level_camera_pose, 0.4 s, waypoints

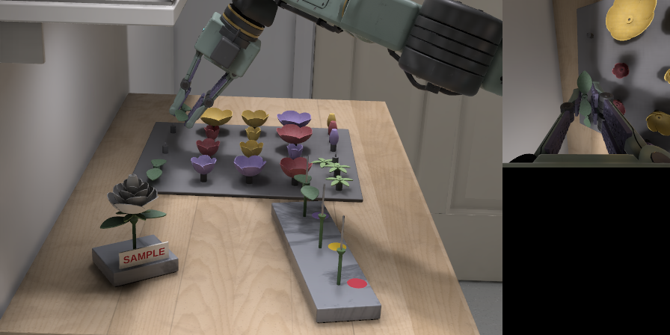R -89 397 1226, -52 85 2, 85 52 -3, 17. Base. Camera 1327, 1 37 93, 100 -3 0
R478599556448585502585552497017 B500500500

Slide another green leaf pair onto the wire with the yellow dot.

R496587523468595501595532504016
